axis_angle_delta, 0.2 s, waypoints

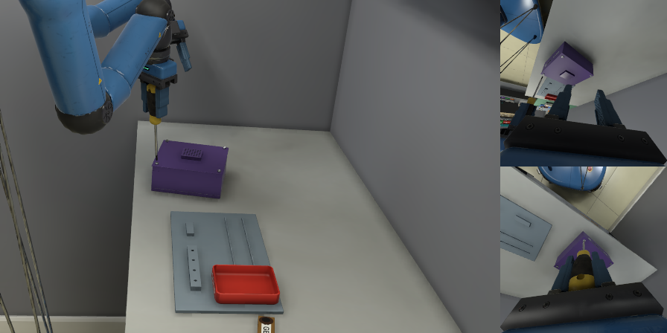R 424 102 222, 10 9 -99, -36 93 5, 31. L 588 329 247, 11 -59 -80, 99 7 9, 44. Base. Camera -185 -1236 735, 51 76 -40, 85 -51 11

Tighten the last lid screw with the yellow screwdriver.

right position: 0.0 0.0 0.1; rotation: -0.10 -0.10 0.99 27.8; gripper: 0.0
left position: -0.1 0.0 0.0; rotation: -0.38 0.38 -0.84 0.8
base: 0.0 0.0 0.0
